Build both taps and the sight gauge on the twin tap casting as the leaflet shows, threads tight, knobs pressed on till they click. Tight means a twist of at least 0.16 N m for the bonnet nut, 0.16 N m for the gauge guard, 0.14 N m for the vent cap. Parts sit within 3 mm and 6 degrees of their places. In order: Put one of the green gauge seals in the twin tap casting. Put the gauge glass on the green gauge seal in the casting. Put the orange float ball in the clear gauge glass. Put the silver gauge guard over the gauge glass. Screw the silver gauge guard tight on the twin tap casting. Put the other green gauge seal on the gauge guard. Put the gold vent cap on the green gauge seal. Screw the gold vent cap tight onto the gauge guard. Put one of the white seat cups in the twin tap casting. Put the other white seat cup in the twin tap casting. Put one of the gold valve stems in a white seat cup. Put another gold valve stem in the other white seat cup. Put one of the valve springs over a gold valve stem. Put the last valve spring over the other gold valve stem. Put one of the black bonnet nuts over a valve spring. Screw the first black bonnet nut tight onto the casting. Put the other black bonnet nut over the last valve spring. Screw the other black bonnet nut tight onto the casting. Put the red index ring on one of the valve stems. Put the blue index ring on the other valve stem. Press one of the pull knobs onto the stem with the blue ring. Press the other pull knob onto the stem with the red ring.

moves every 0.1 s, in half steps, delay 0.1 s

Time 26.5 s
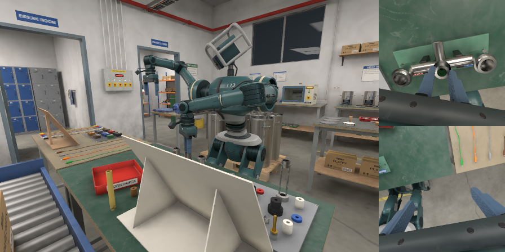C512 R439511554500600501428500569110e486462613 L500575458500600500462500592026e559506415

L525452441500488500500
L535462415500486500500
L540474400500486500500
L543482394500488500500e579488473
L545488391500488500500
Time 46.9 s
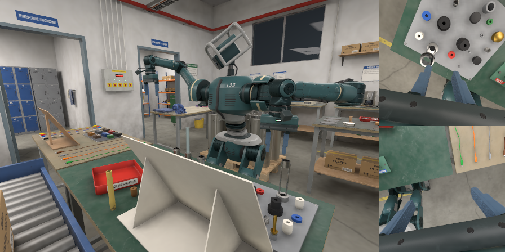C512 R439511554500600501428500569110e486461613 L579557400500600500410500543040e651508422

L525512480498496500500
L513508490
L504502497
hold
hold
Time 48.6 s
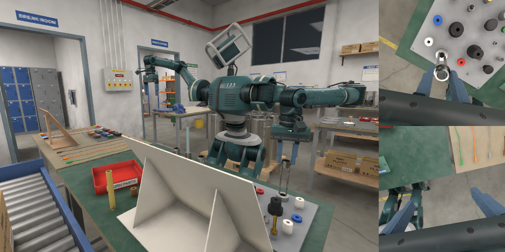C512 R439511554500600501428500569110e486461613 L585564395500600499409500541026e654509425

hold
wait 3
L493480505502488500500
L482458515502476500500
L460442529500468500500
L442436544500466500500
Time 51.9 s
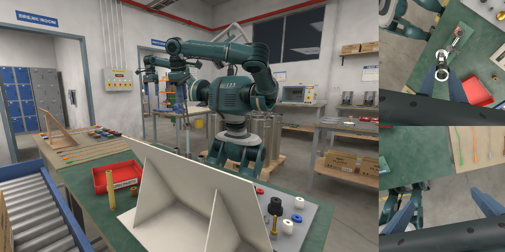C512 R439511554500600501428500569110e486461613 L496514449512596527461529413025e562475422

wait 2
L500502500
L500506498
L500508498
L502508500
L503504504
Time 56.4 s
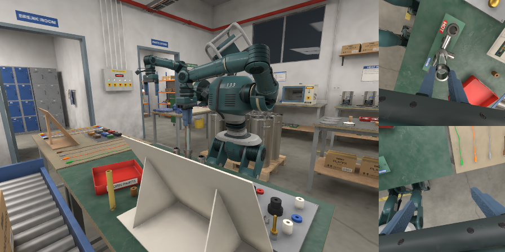C512 R439511554500600501428500569110e486461613 L500543458501600499444499417025e563476421

L500504500500538500500
L500506500500524500500
L500506500500510500500
L500504500500514500500
L500504500500526500500
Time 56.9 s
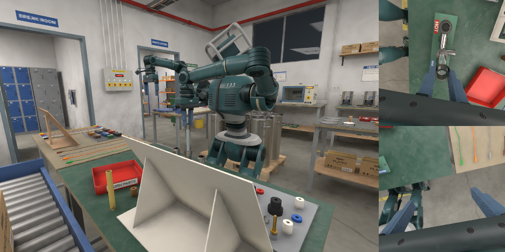C512 R439511554500600501428500569110e486461613 L500544458500600499425499434025e563479419

L500504500500532500500
L500504500500534500500
L500504500500534500500
L500504500500538500500
L500504500500562500500e499510496
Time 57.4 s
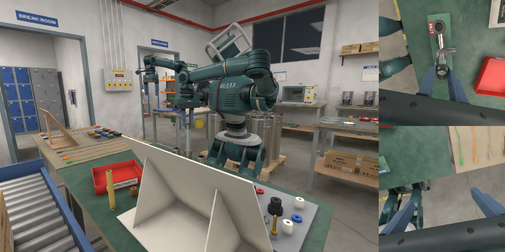C512 R439511554500600501428500569110e486461613 L500544458500600499409499460025e563481418

L500504500500586500500
L500502498500600500500
L500502498500602502500e501520492
L500502498500602502500
L500502498498602502500
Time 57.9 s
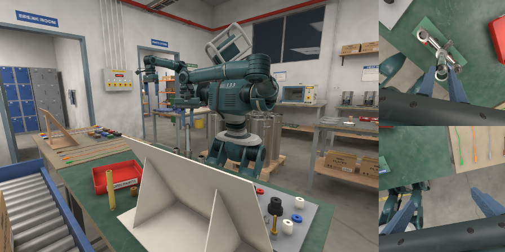C512 R439511554500600501428500569110e486461613 L500544458499600500404499528025e563484417

L500502498498602500500
L500502498500602500500e499514496
L500502498500602500500
L500502498500600502500
L500502498500602502500
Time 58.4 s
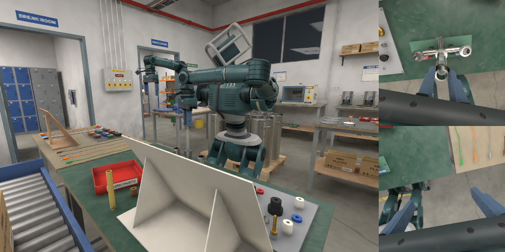C512 R439511555500600501428500569110e486461613 L500544458499600500463500593025e562489416

L500502498500594502500e501512496
L500502498500562500500
hold
L499502496500504500500
hold
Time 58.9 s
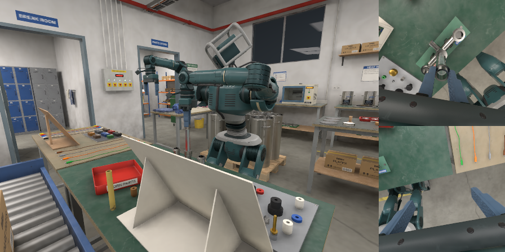C512 R439511555500600501428500569110e486461613 L500544458499600501526499596025e562491415

hold
L500500500500500500500
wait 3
L500500498500500500510
L500500498500500500508
hold
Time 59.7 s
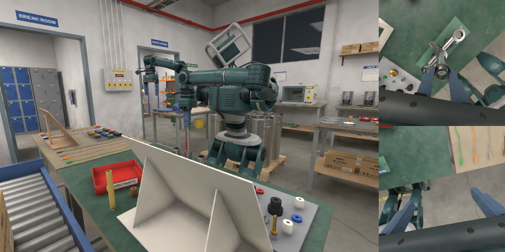C512 R439511554500600501428500569110e486461613 L500544458499600501527499596032e562491415

hold
L500500502500496500500
L500502500500462500500
L500502498500420500500
L502500498500396498500
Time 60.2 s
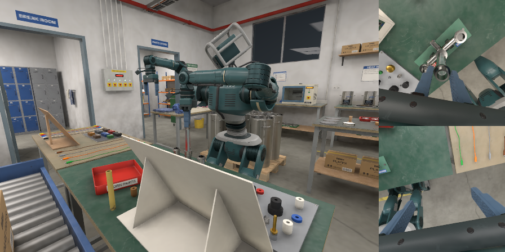C512 R439511554500600501428500569110e486461613 L500544458499600501509500600032e562491415

L500500500500390498500
L500500500500390500500e503478506
L500500500500388500500
L500498500500388500500
L500500502502390500500
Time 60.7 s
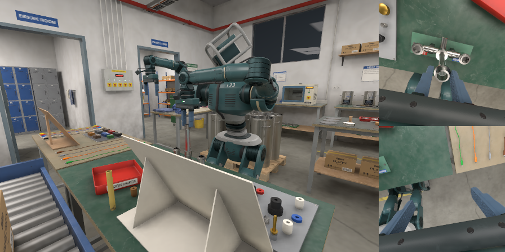C512 R439511554500600501428500569110e486461613 L500544458499600499422500562032e563487416

L500500502502388500500e501476508
L500500500500390500500
L500498500500390500500
L500500500502390500500
L500500500502388500500
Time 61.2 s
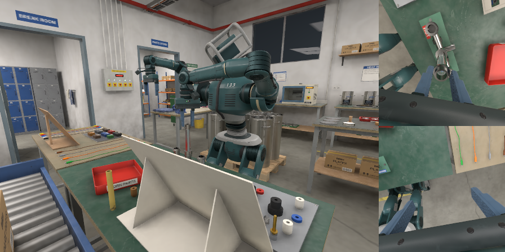C512 R439511554500600501428500569110e486461613 L500544458499600499405499468032e563482418

L500500502500388498500e500474512
L500500502500390498500
L500500500500390500500
L500500500500388500500
L500500500500388500500e503470516
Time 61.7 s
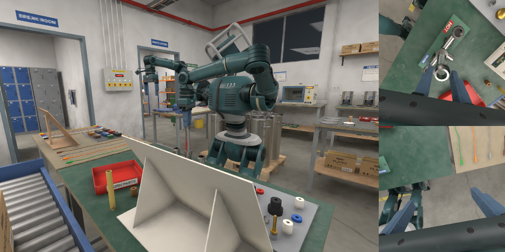C512 R439511554500600501428500569110e486461613 L500544458500600500475500403032e563476421

L500498502500388500500
L500498500500390500500
L500500500500388500500
L500500500500388500500e502468524
L500500502500390500500
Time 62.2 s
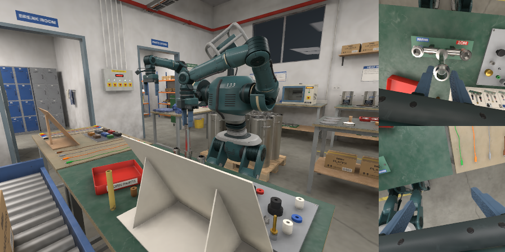C512 R439511554500600501428500569110e486461613 L500544458500600500569500427032e564469425

L500500502500390500500
L500500500500388500500
L500500500500390500500
L500500500502390500500e498466535
L500500500502392500500
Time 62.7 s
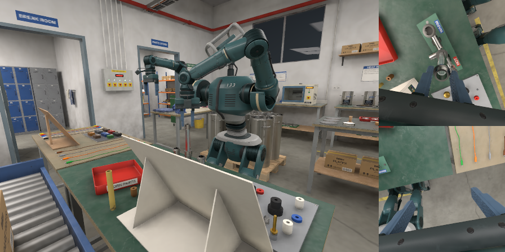C512 R439511554500600501428500569110e486461613 L500544458500600500598501518032e564460432

L498498500500426500500
L500500500500466498500
L500500500
L500500500500500500481
L500500500
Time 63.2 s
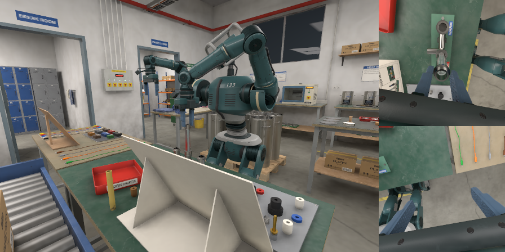C512 R439511554500600501428500569110e486461613 L500544458500600500581500558029e564456437

hold
hold
L500500500500504500500
L500500500500538500500
L500500500500580500500
